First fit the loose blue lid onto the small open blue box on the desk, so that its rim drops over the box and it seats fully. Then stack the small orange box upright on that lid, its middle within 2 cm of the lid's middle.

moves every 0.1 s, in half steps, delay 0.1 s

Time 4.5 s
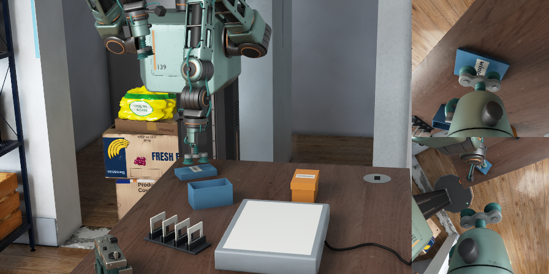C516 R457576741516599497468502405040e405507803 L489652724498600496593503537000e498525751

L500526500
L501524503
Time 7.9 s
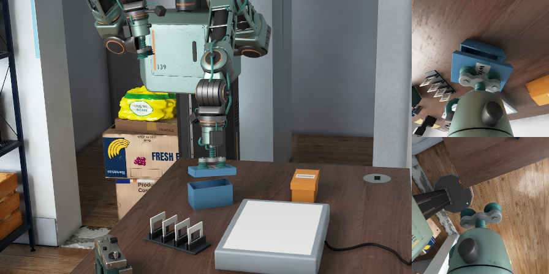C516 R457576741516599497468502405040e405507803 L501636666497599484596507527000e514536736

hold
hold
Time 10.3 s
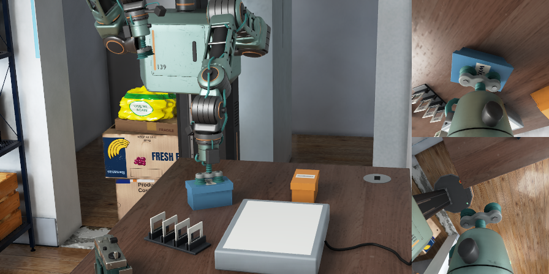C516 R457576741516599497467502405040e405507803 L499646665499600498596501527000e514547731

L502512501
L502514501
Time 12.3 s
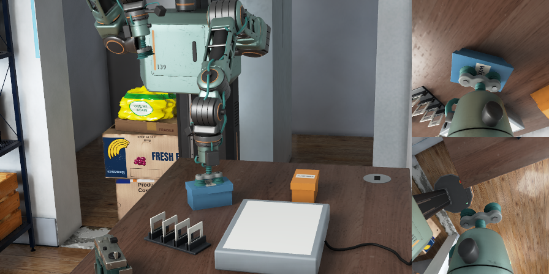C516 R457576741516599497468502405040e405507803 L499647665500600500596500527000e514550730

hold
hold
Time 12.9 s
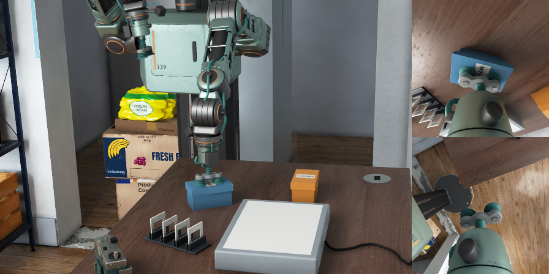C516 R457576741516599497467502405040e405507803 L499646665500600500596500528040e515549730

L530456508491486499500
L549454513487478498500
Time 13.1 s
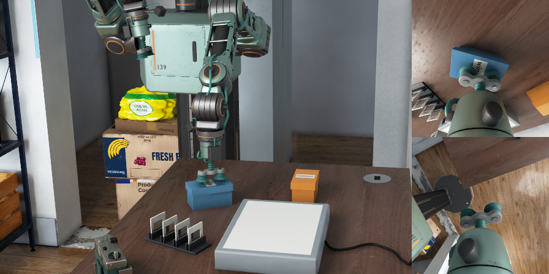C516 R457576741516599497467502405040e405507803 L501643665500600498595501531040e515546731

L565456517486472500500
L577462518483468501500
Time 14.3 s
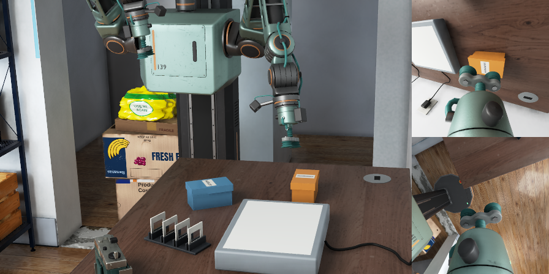C516 R457576741516599497468502405040e405507803 L554629679506592461553530579040e544517745

L529508507493490503500
L515508503496494502500
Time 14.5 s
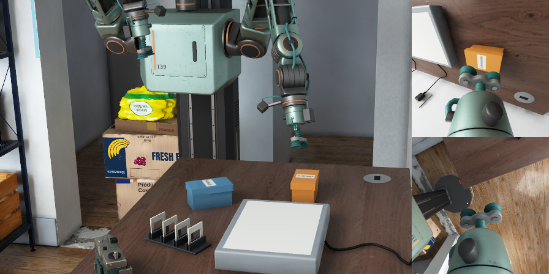C516 R457576741516599497468502405040e405507803 L559630680507591458548534581040e548517746

hold
hold
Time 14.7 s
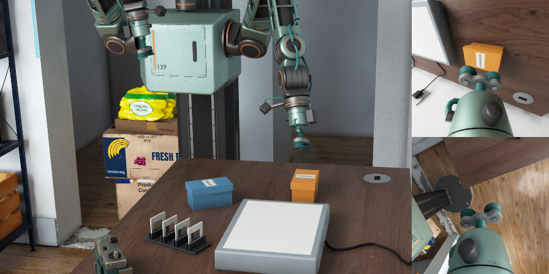C516 R457576741516599497468502405040e405507803 L560631680507590458547535581040e550517745

hold
L500500500
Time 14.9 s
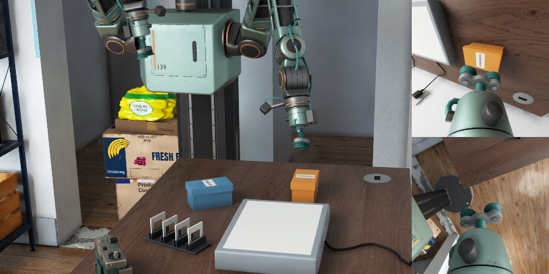C516 R457576741516599497468502405040e405507803 L560630680507590457547535581040e550518745

hold
hold
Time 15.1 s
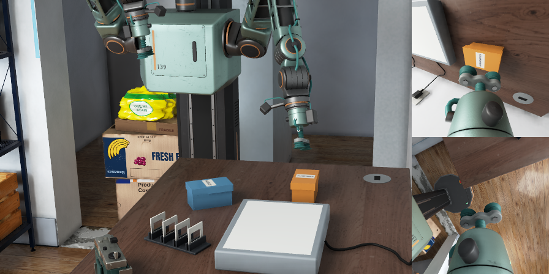C516 R457576741516599497468502405040e405507803 L560631680507590458547535581040e550518745

L501506496506496502460
L501512488514492504500
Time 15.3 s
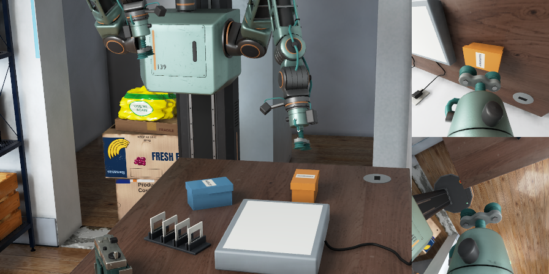C516 R457576741516599497468502405040e405507803 L560631680507591458546534582040e550518745

L501518481522490507500
L503524478526488508500
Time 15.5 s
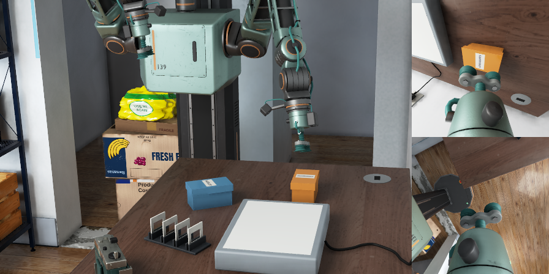C516 R457576741516599497468502405040e405507803 L560632678506593464543530585000e550519744

L503526481528486509500
L501526484528486509500
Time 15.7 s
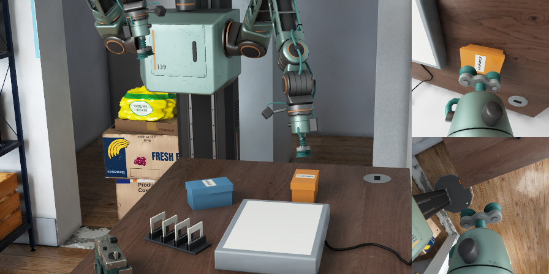C516 R457576741516599497467502405040e405507803 L560635676505597475538522590000e551523741

L502528487527486506500
L501530488526486505500
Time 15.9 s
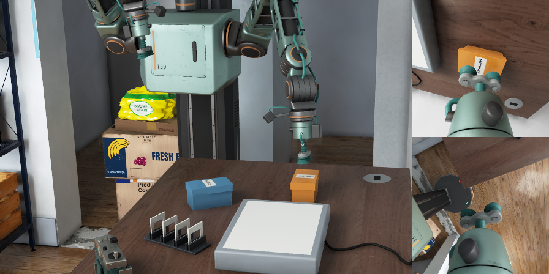C516 R457576741516599497468502405040e405507803 L561638674503599486532513594000e551528738

L501532491521490505500
L501532496514494504500
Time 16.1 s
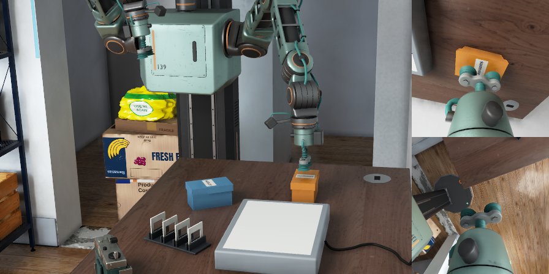C516 R457576741516599497467502405040e405507803 L561642673501600495527504596000e552534734

L500528500506496502500
L500524500
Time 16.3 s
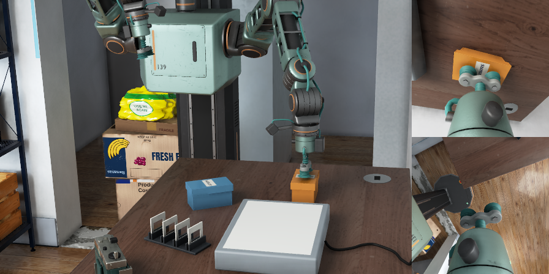C516 R457576741516599497467502405040e405507803 L561645673500600500525500597000e552539732

L500514500
L500506500
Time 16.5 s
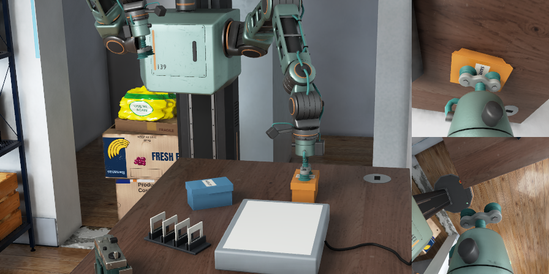C516 R457576741516599497468502405040e405507803 L561647673500600500525500597000e552541731

L500496500
L500482500
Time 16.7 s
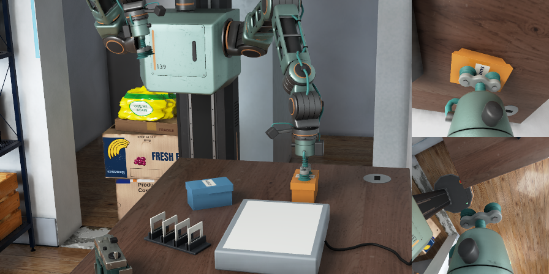C516 R457576741516599497467502405040e405507803 L561647673500600500525500597000e552541731

L500452500
L500430500
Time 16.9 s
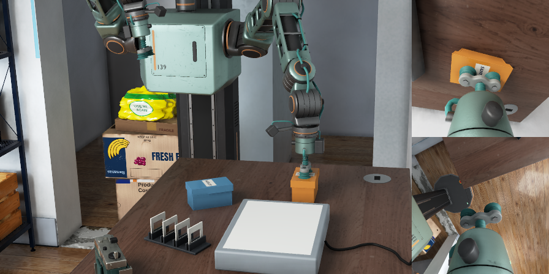C516 R457576741516599497468502405040e405508803 L561644673500600500525500597000e552539732

L499432502
L500448500
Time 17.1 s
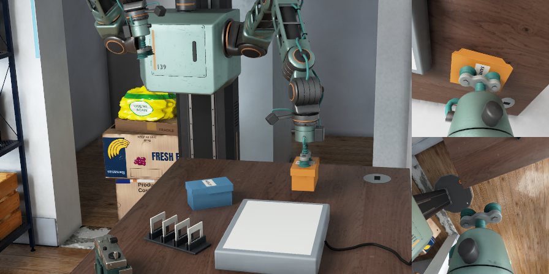C516 R457576741516599497467502405040e405507803 L561636673500600499525500597000e552534734

L501472498
L501492498
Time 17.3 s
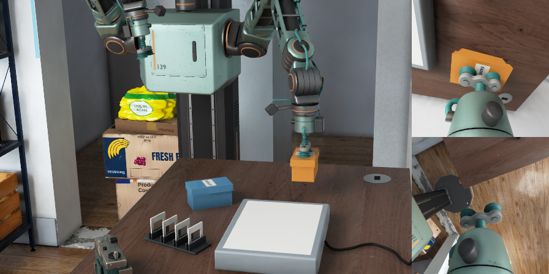C516 R457576741516599497467502405040e405507803 L561631673500600500525500597000e552531736

hold
hold
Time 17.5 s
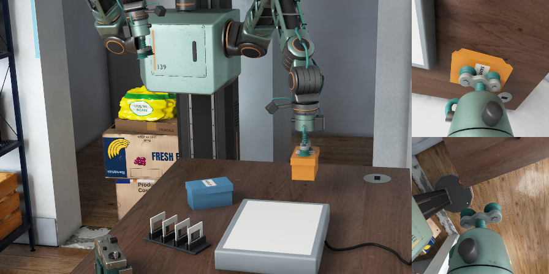C516 R457576741516599497468502405040e405507803 L561631673500600500525500597000e552530737

L493486500500502500500
L484474499500504500500
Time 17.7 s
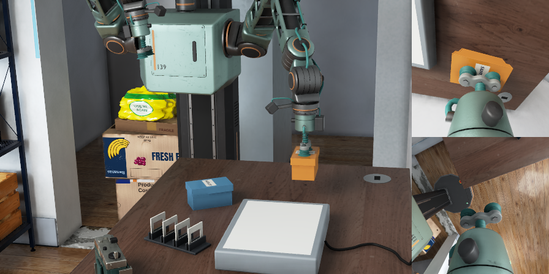C516 R457576741516599497468502405040e405507803 L561630673500600500525500597000e552530737

L469470496500514500500
L456474494500524500500
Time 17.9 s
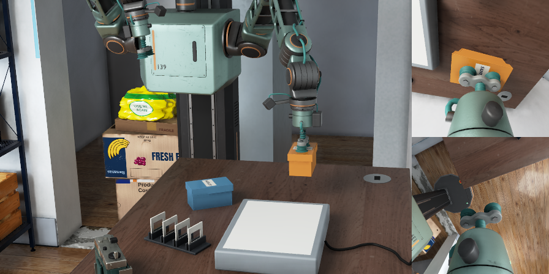C516 R457576741516599497468502405040e405507803 L558627672500600500528500596000e551528737

L445480492500530500500
L440484493502532501500
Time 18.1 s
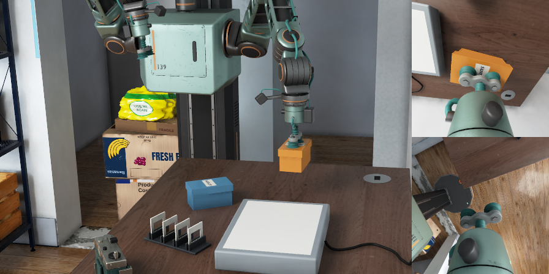C516 R457576741516599497468502405040e405507803 L553624672500600500538500593000e548527738

L435488493502534501500
L433490491500534500500
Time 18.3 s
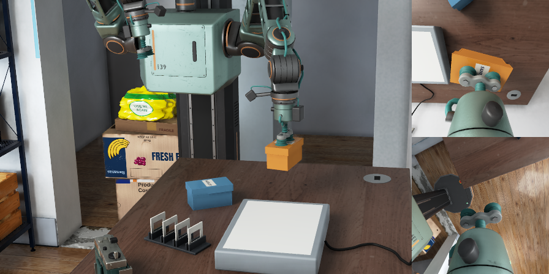C516 R457576741516599497467502405040e405507803 L546622671500600500549500587000e544526738

L432494493500534500500
L432496493500534500500
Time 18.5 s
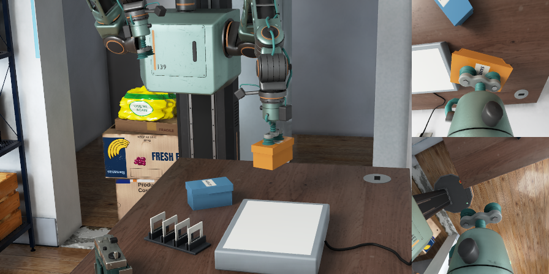C516 R457576741516599497468502405040e405507803 L538621670500600500560500580000e539526738

L433498491500534500500
L433500491499534502500
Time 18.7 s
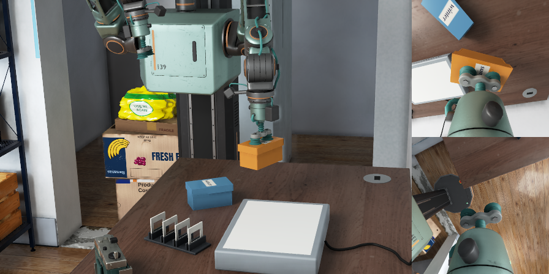C516 R457576741516599497468502405040e405507803 L531621669500600500571500571000e534526738

L435502493499534502500
L435502493500534500500
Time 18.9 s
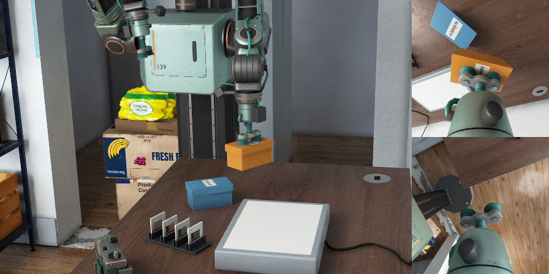C516 R457576741516599497468502405040e405507803 L523621668500600500579500561000e530527738

L432506493500534500500
L434510494500532500500
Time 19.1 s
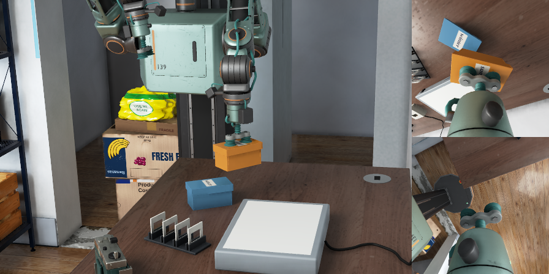C516 R457576741516599497468502405040e405507803 L516622668500600500587500550000e526529737

L440512493502532501500
L442516493502530501500
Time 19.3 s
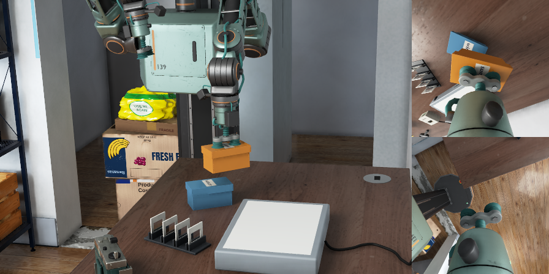C516 R457576741516599497467502405040e405507803 L509623667500600500592500539000e521531737

L453526495499518502500
L465532495
